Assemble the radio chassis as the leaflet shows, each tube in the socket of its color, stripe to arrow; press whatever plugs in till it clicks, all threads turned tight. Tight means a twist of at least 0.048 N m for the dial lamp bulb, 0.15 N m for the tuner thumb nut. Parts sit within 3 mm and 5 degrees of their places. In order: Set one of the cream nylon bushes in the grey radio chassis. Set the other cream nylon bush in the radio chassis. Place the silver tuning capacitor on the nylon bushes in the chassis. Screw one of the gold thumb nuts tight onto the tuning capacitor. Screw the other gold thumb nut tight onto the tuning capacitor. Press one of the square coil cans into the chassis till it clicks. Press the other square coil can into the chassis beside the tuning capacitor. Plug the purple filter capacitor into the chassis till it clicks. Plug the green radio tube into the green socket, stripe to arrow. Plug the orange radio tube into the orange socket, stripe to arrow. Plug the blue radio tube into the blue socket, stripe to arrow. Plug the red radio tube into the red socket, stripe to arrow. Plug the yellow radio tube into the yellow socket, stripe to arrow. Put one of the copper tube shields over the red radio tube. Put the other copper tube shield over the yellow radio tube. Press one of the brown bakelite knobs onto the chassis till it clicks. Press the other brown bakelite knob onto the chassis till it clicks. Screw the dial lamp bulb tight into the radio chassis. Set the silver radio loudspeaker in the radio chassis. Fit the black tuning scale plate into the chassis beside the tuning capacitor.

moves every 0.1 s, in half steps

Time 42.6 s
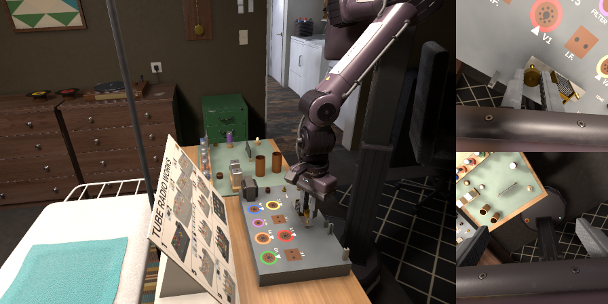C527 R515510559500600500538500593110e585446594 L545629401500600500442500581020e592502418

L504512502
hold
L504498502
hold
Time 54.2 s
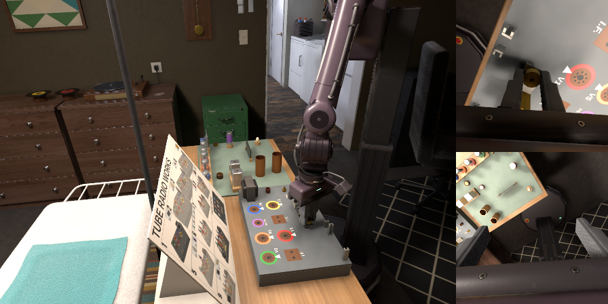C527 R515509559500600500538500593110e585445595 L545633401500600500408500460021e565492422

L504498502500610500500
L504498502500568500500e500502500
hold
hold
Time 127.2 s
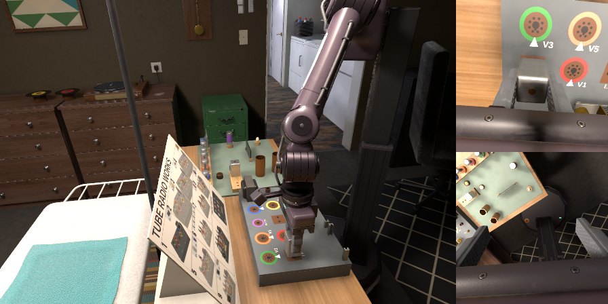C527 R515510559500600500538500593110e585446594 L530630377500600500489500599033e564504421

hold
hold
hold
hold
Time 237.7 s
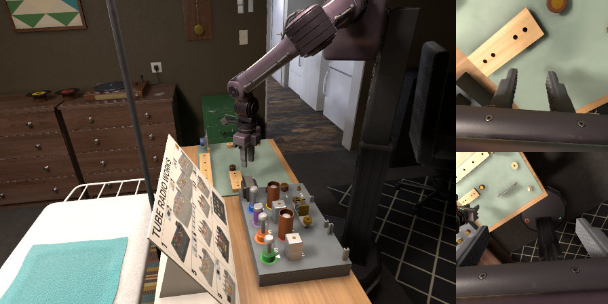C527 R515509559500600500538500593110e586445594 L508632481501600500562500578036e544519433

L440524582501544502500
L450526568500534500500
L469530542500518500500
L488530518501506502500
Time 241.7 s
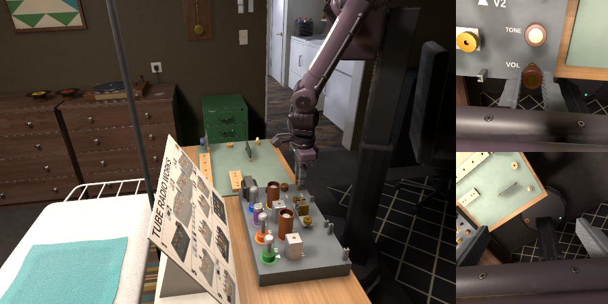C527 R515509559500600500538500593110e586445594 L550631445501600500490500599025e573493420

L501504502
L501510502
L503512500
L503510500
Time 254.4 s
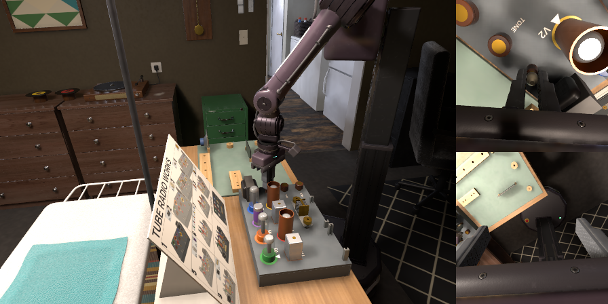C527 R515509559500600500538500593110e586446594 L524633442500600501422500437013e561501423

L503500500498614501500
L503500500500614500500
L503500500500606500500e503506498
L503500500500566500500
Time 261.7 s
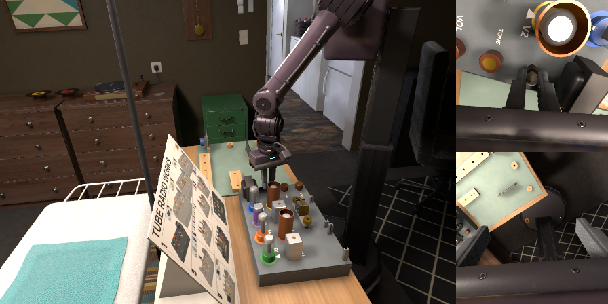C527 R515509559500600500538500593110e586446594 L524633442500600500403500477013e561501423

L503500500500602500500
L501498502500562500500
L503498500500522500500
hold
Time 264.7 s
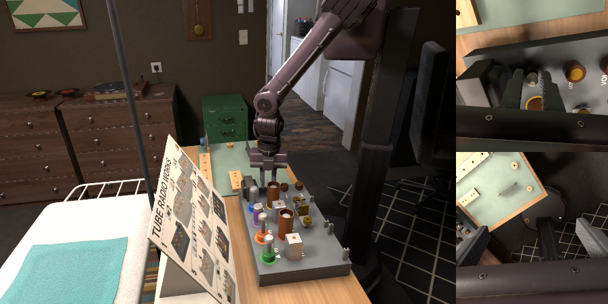C527 R515509559500600500538500593110e585445594 L523633442500600501600500498021e563502422

L503498500499384498500
L503498500499384498500
L503498500500384500500
L504498502500384500500
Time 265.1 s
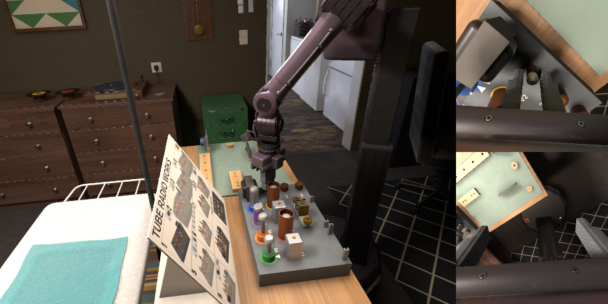C527 R515509559500600500538500593110e585445594 L524633442500600500565500576021e563502422

L504498502500384500500
L503498500500384500500
L501498502500384500500
L501498502500384500500
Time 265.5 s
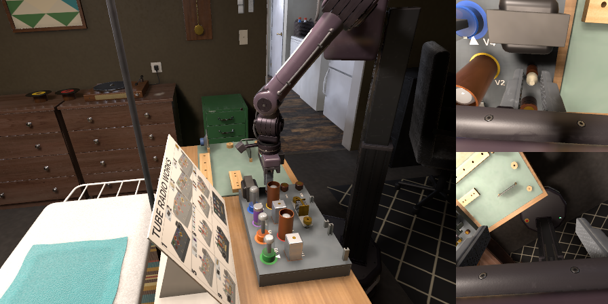C527 R515509559500600500538500593110e585445594 L524633442500600500482500598021e563502422

L503498500500386500500
L503498500500394500497
L503498500500432500500e505506497
L504498502500476500500
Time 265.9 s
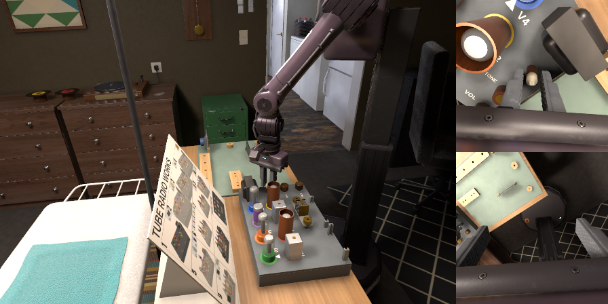C527 R515509559500600500538500593110e586446594 L524633442500600500421500562021e563503422

hold
L503498500
L501498502500500500497
hold
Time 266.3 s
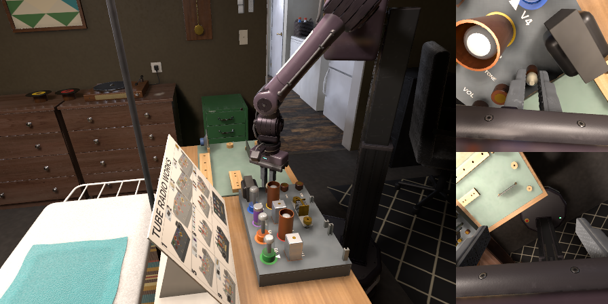C527 R515509559500600500538500593110e586446594 L524633442500600500420500560015e564503422

L503498500500500500497
L503498500
L501498502498502501497
hold
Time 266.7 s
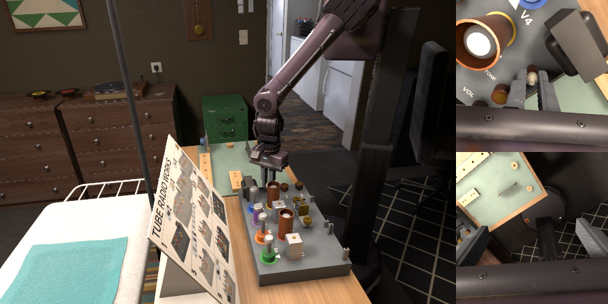C527 R515509559500600500538500593110e586446594 L524633442500600500420500561013e564503422

L501498502500500500500
L503498500500506500500
L503498500500546500500
L503498500500588500500
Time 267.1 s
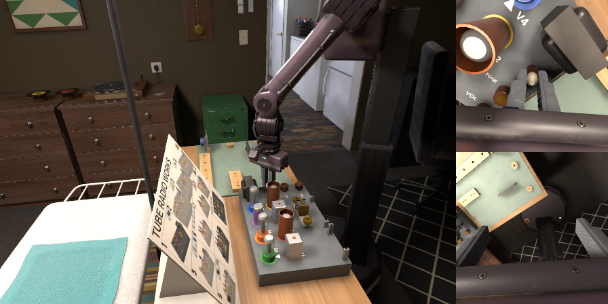C527 R515509559500600500538500593110e586446594 L524633442500600500430500572013e563503422

L501498502500608500500
L501498502500610500500
L501498502501610502500
L501498502501610502500
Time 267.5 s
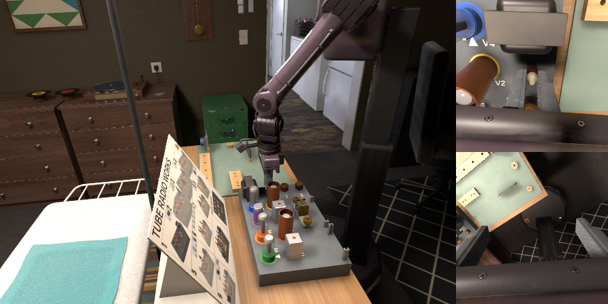C527 R515509559500600500538500593110e586446594 L524633442501600500495500600013e563503422

L501498502498610501500
L501498502498610501500
L501498502501612502500
L501498502501612502500
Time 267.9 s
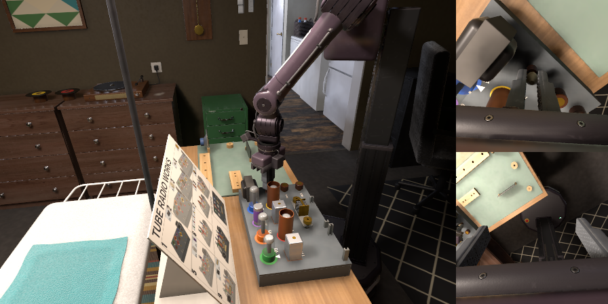C527 R515509559500600500538500593110e586446594 L524633442500600500579500562013e562502422

L501498502500610500500
L501498502500610500500
L501498502501610502500
L501498502501610502500e505502497
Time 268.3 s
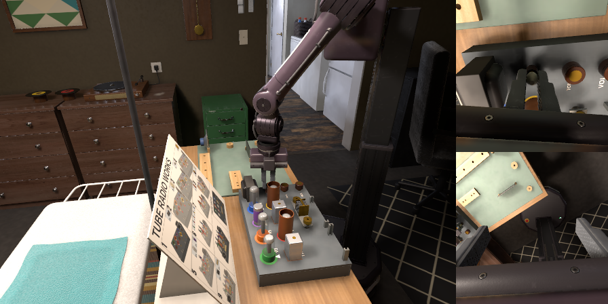C527 R515509559500600500538500593110e586446594 L524633442500600500598500482013e562502422

L501498502501610502500
L501498502501610502500
L501498502501610502500
L501498502498610501500
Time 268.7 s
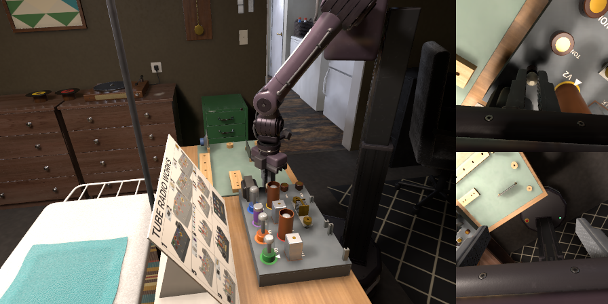C527 R515509559500600500538500593110e586446594 L524633442500600500553500415013e562502422

L501498502498612501500
L503498500501612502500
L503498500503610500500
L503498500500610500500
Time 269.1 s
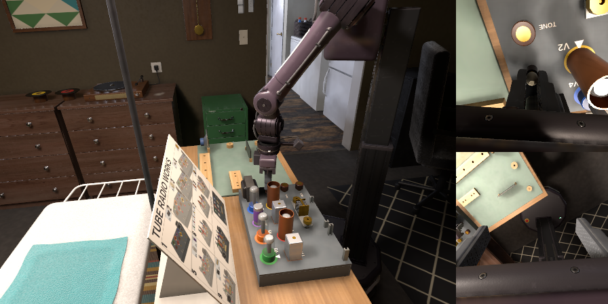C527 R515509559500600500538500593110e586446594 L524633442500600500471500404013e561502422

L504498502500610500500
L504498502500612500500
L503498500501612502500
L503498500501612502500
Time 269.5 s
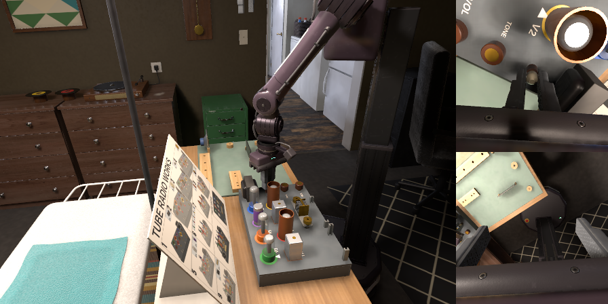C527 R515509559500600500538500593110e586446594 L523633443500600500409500458014e561501423

L504498499500610500500
L503498500500602500500
L503498500500564500500e503506498
L503498500498524501500
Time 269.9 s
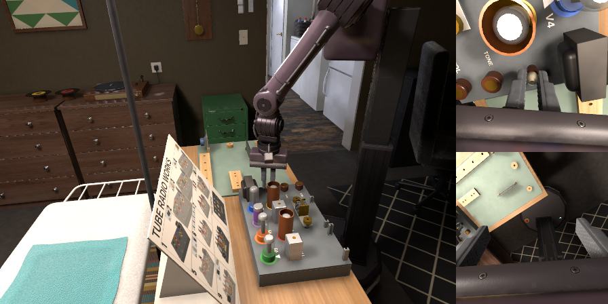C527 R515509559500600500538500593110e586446594 L524633442500600500403500525013e561501423

hold
hold
L503498500500500500509
hold
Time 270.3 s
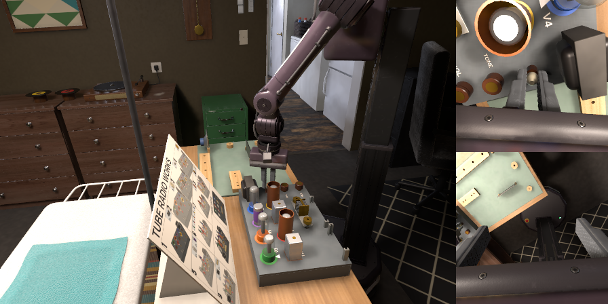C527 R515509559500600500538500593110e586446594 L524633442500600500404500527014e561501422

hold
hold
L501494502
L502474503
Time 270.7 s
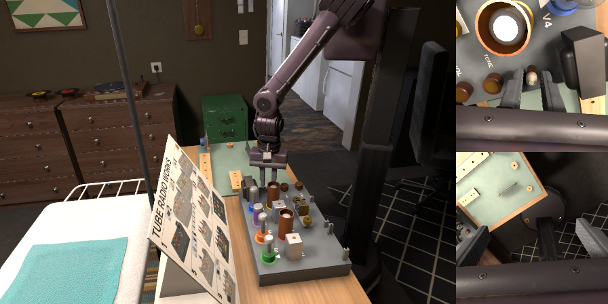C527 R515509559500600500538500593110e586446594 L524632442500600500404500527022e561501422

L502450503500500500540
L502432503500498500540
L499426508500492500540
L486438529500470500540
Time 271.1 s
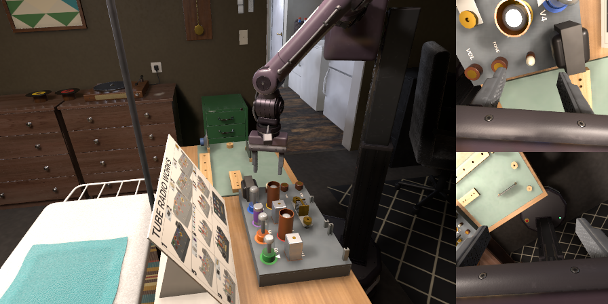C527 R515509559500600500538500593110e586446594 L523618444500600500402500521072e567493422

L473458556500444500532
L462478574500420500500
L456492580500402500500
L458498579500394500500
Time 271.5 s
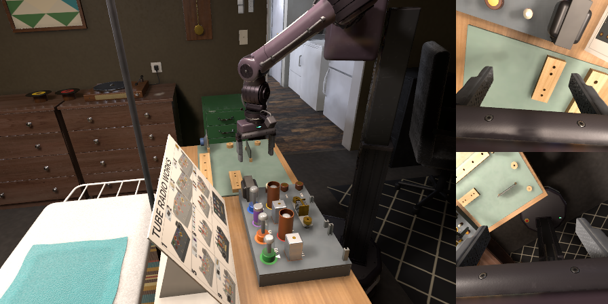C527 R515510559500600500538500593110e585446594 L514614460500600500409500458097e562499422

L462500574500394500500
L467502570500394500500
L468502569500394500500
L469502566500394500500
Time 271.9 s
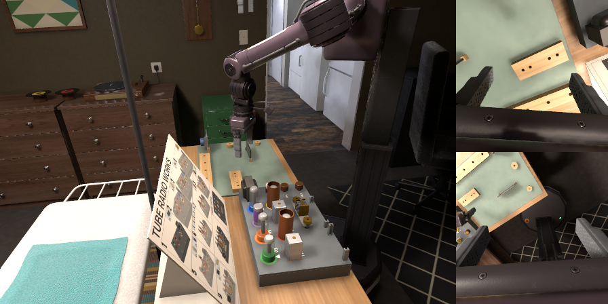C527 R515509559500600500538500593110e586446594 L506615475500600500467500405097e552512426

L469502564500394500500e453546534
L468502562498394501500e452538536
L468502562498394501500e455540540
L471502560500392500500e460542541
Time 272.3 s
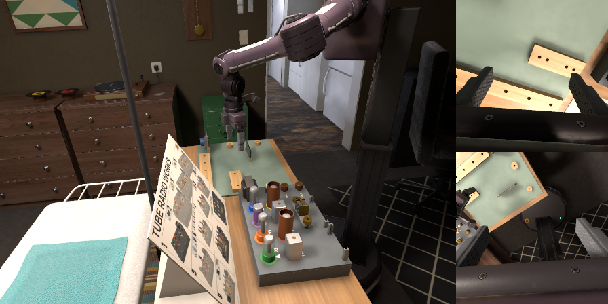C527 R515509559500600500538500593110e586445594 L498616489500600500546500411097e543521434

L471500560500394500500
L471500560500394500500
L471502562500394500500e454516552
L471502562500394500500e446494558
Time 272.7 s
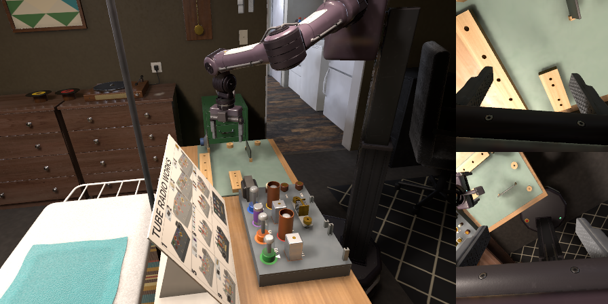C527 R515509559500600500538500593110e586445594 L491617502500600500596500472097e534527444

L468500562498394501500e449488559
L468502562500394500500e454494562
L468502565500394500500e458496565
L467502568500394500500e461498569
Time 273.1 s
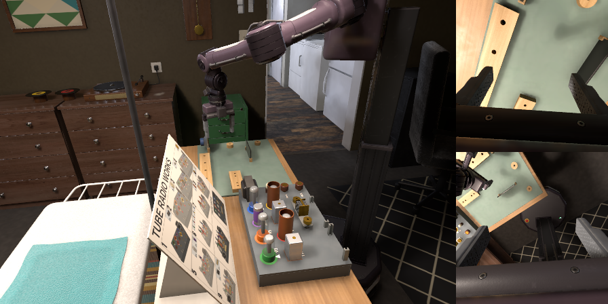C527 R515510559500600500538500593110e586446594 L483618516500600500586500551097e524525457

L465500572500394500500e464504577
L463502575500394500500e470512585
L462504578498396501500e473508593
L461508579498404501500e479506601
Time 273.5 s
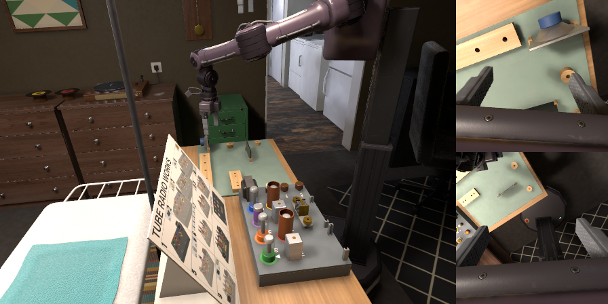C527 R515509559500600500538500593110e586446594 L474619533500600500524500597097e517527475

L463512573500418500500
L478522548501446502500
L492528523500474503500
L499518506
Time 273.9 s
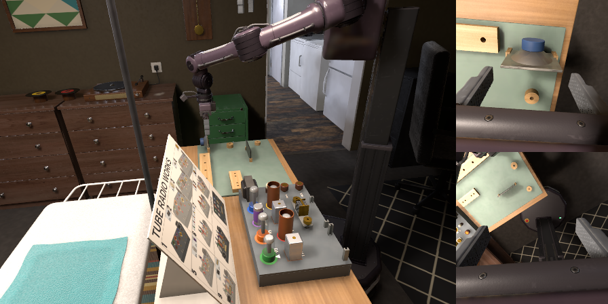C527 R515510560500600500538500593110e586445594 L469624543500600500489500599097e516530490

hold
hold
hold
L502516503501500494500
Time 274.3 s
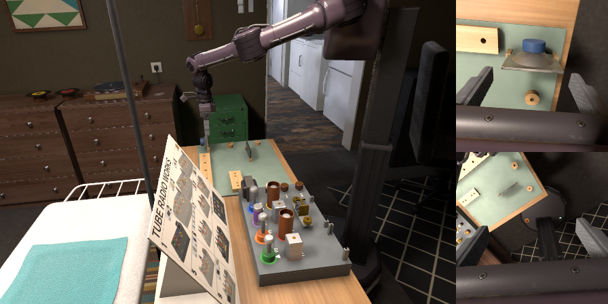C527 R515509559500600500538500593110e586445594 L469624542500600500490500599097e516530491

L501534502501500492500
L501542502
L503540500
L504530499500500500500
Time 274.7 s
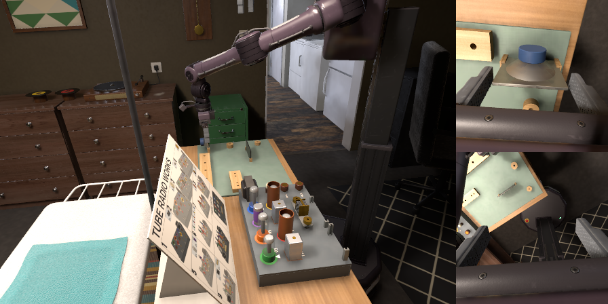C527 R515510559500600500538500593110e586445594 L468633542504600500490500599097e517534498

L504518499500500500460
L507506500500500500460
L504500499500500500460
L503498500500500500460
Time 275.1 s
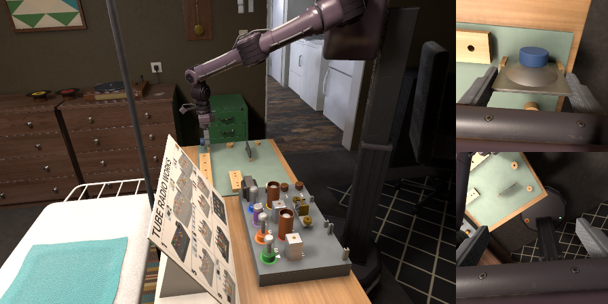C527 R515509559500600500538500593110e586445594 L468636542504600501490500599085e518535500

L503498500498500501490
L503498500498500501490
L503494500501500502490
L503474500
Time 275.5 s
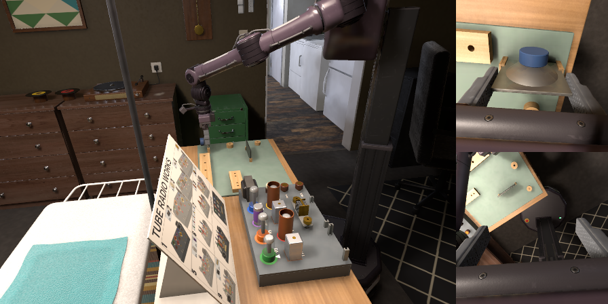C527 R515510559500600500538500593110e585446594 L468635542504600501490500599084e518535500

L503448500
L506420501500500500500
L512404496
L526402481e488458445
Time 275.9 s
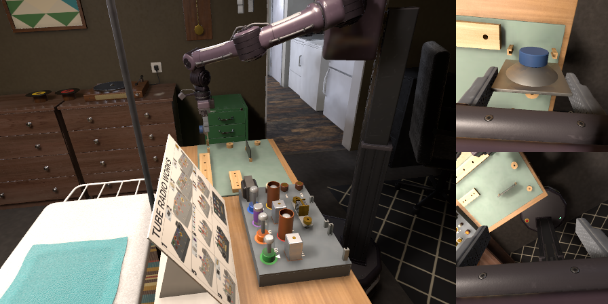C527 R515509559500600500538500593110e586445594 L469618541503600501489500599084e515529491

L543414464e492454430
L567440442498500501500e506460405
L586464424500500503500e518460391
L595484413e532464389
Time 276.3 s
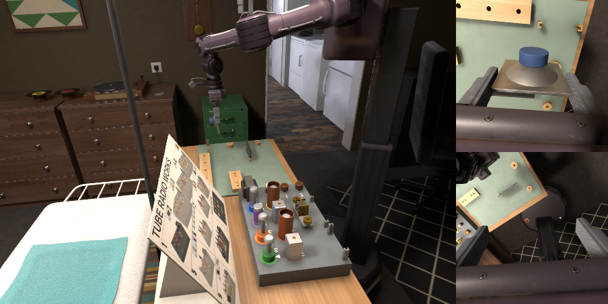C527 R515509559500600500538500593110e586446594 L484606528501600500490500599084e517520469

L595494410500500500500e543478395
L593498409498500501500e554488400
L590498406498500501500e563486406
L588498406
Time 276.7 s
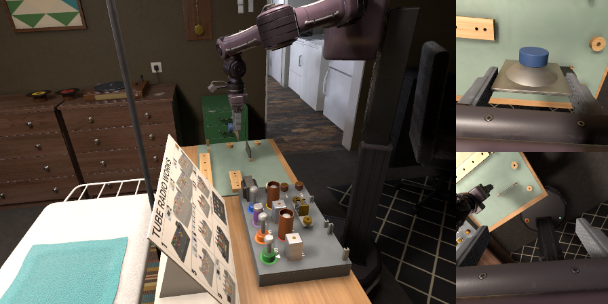C527 R515509559500600500538500593110e585446594 L504606507500600500489500599084e529515446

L584498404500500500500
L581498400
L577498398
L573496396
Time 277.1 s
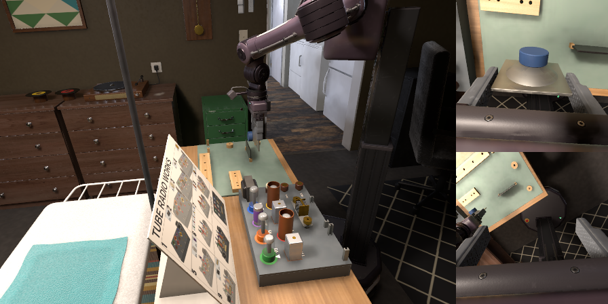C527 R515509559500600500538500593110e585446594 L521606484500600500490500599084e551510427

L569496394
L567496391
L566496389
L560496388e617452493
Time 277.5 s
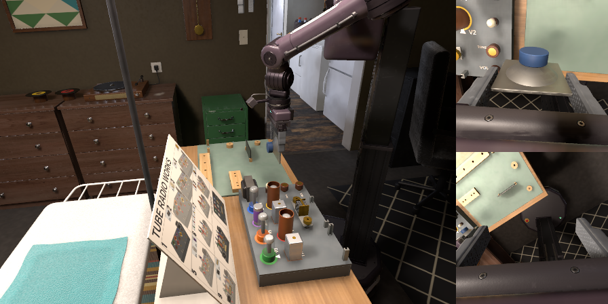C527 R515509559500600500538500593110e585446594 L535606460500600500490500599084e579498419

L556498386e610458503
L553498384
L551496382
L547496380
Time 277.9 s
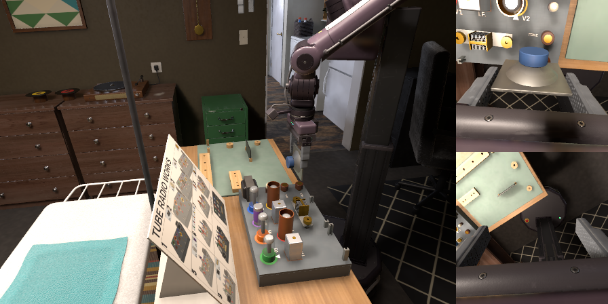C527 R515509559500600500538500593110e585446594 L546606434500600500489500599084e600489421

L543496381498500501500
L540496381e527486510
L537496380e513496505
L535496380
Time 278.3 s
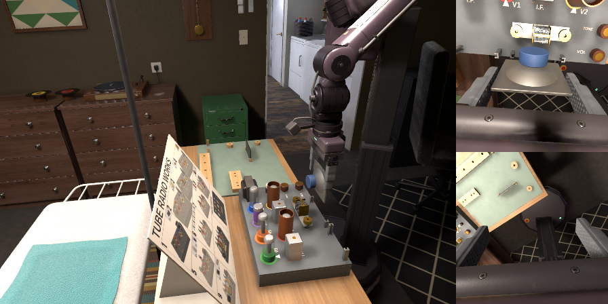C527 R515510559500600500538500593110e585446594 L554606407500600500489500599084e607485424

L530496380
L525498394
L519502413
L513514446
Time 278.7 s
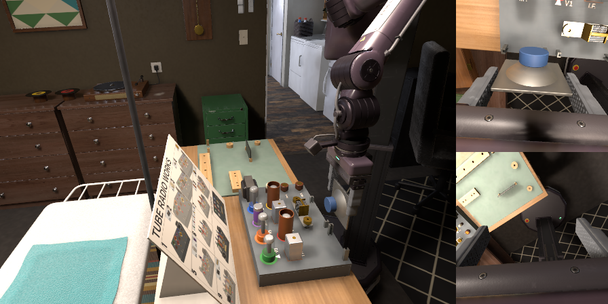C527 R515509559500600500538500593110e585446594 L559607384500600500489500599084e603486422

L507524475
L503520493
L503508500
hold
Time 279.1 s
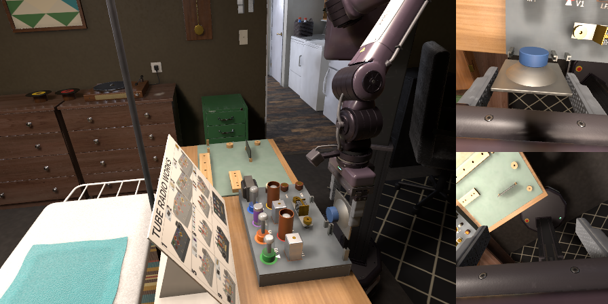C527 R515509559500600500538500593110e585446595 L559611382500600500489500599084e600488421

L502498503
hold
hold
L501514502
L502528503
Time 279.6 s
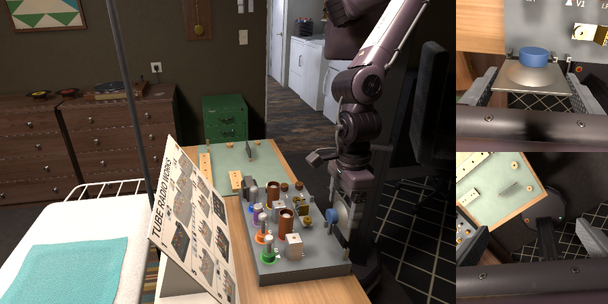C527 R515509559500600500538500593110e585446594 L559613383500600500489500599084e599489421

L504528502
L503522500
L503516500
L504510502
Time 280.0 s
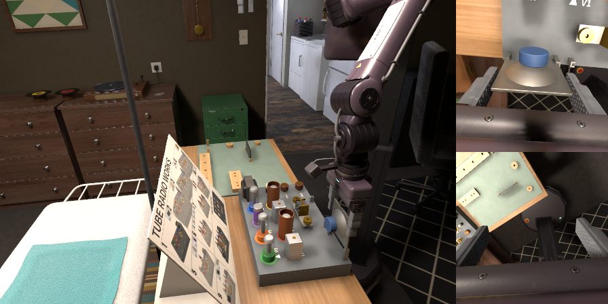C527 R515509559500600500538500593110e585446594 L559618383500600500489500599084e597493420

L502504503
hold
hold
L501508502
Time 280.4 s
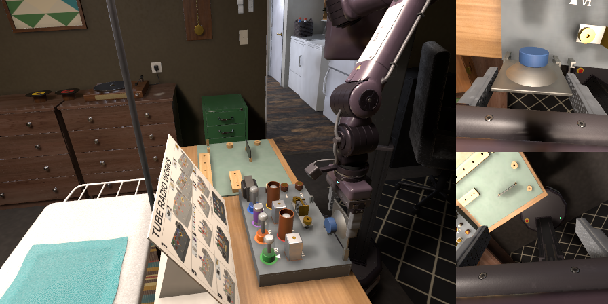C527 R515509559500600500538500593110e585446594 L559619383500600500489500599084e597493419

L503518500
L503524500
L501524502
L501522502
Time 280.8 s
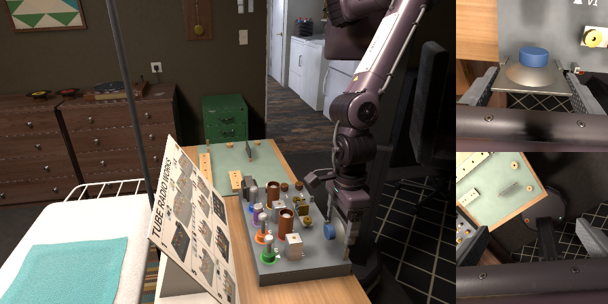C527 R515509559500600500538500593110e585446594 L559625383500600500490500599084e594497419

L501516502
L501508502
hold
hold
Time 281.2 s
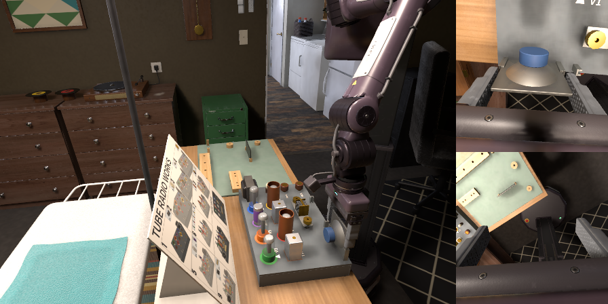C527 R515509559500600500538500593110e585446594 L559627383500600500489500599084e593498418

hold
L501502502500500500511
hold
hold
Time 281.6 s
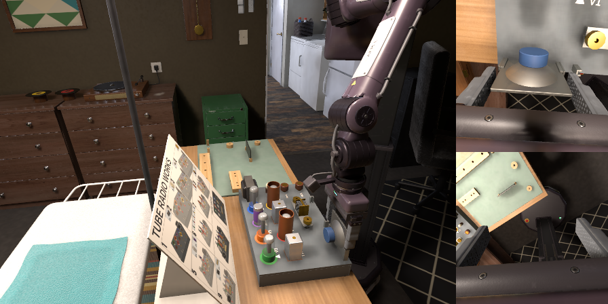C527 R515510559500600500538500593110e585446594 L559627383501600500490500599095e593498418

hold
L503494500
L506472501
L507448503500500500460
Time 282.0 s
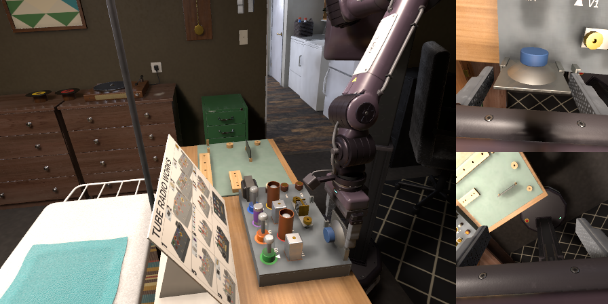C527 R515509559500600500538500593110e585446594 L559623382500600500489500599095e594497419

L505430504500500500460
L500422507501502502460e531460512
L494434526501506502500e528466512
L487456551500510500500e520474510
